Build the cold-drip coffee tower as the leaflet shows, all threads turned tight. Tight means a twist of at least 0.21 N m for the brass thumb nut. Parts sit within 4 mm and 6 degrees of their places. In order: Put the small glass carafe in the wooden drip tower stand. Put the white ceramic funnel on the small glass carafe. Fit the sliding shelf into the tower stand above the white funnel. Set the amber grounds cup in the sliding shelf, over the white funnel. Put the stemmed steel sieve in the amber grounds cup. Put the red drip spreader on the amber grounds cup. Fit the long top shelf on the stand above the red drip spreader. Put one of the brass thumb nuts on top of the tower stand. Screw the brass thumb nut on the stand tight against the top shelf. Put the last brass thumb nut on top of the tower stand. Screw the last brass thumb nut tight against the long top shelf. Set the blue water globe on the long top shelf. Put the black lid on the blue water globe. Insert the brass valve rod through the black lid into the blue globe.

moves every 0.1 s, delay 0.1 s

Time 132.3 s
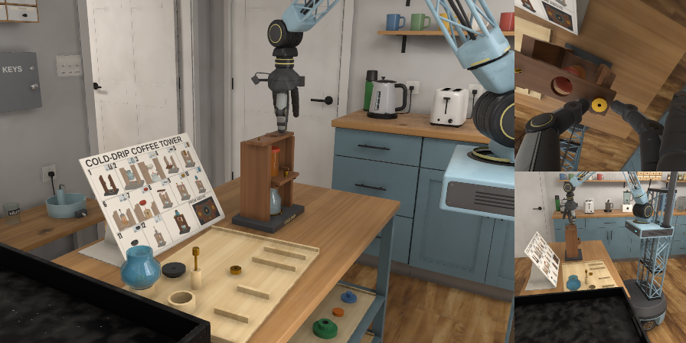C516 R521568614500600502507498600037t500469676i530622659m500529678r470624657e588440540

R500500500500454500500
R499500500500454500500i500503497
R500500500500454501500
R500500500500454500500i500503497
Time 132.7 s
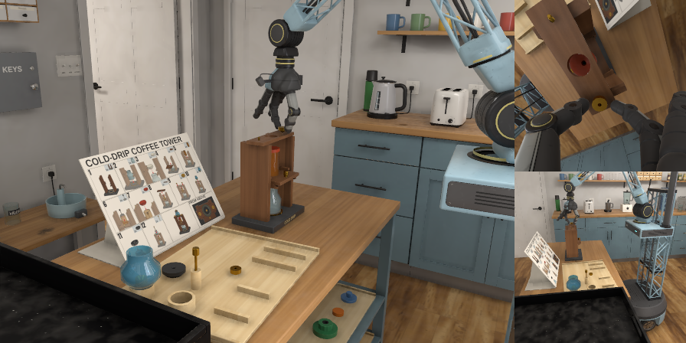C516 R521568614500600502442498582037t500469676i530622660m500529678r470624657e593438546

R501499500500455500500e508498509
R500499500500455500500
R500500499500455500500i500503497
R500500500500456500500
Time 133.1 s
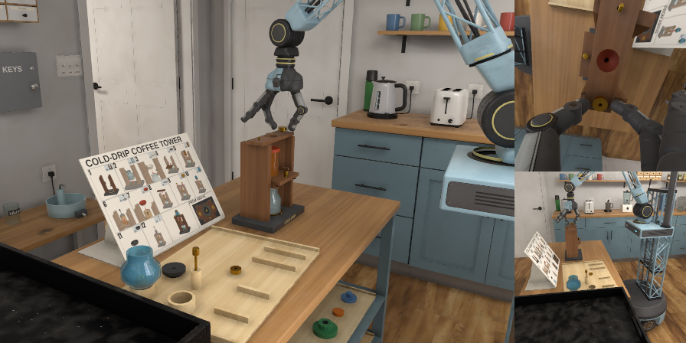C516 R520568614499600501407498536037t500469676i530621660m500529678r470624657e597437551

R500500500500456500500
R500500500500456500500i500503497
R500500500500455500500
R500500500499454500500
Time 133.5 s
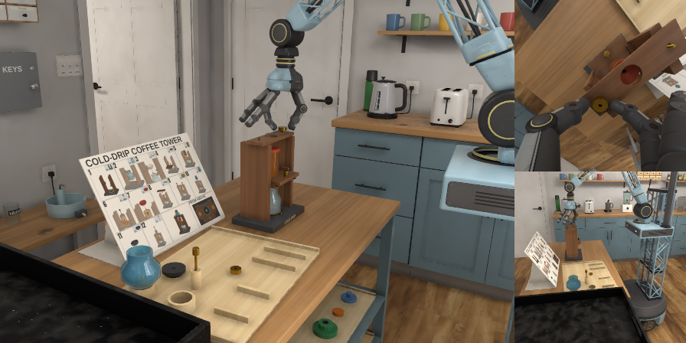C516 R520568614499600500407499464037t500469676i530619662m500529678r470624657e600437556

R501500501499454500500i500503497
R500500501500454500500
R500500500500454501500i500503497
R500500499500454500500i500503497
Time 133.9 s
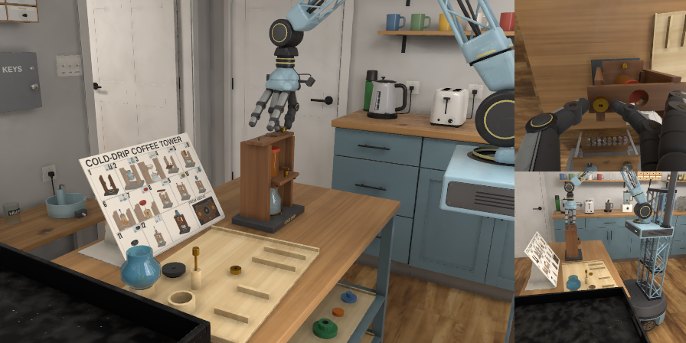C516 R521568614499600499443499418037t500469676i530618663m500529678r470624657e603437561

R501500500500454500500
R500500500500454500500e504501509
R500500500500454500500i500506495
R500501500500454500500i500506495
